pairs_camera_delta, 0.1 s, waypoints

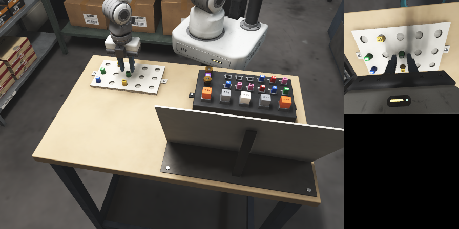R -164 -172 980, 1 65 76, 98 12 -12, 27. Base. Camera 679, -2 -65 -76

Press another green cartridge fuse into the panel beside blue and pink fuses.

position x=+0 y=+10 z=+11 rotation rx=-0.3 ry=-0.2 rz=+0.0 grip=-3 | base forward=-1 left=+0 turn_left=+0.0
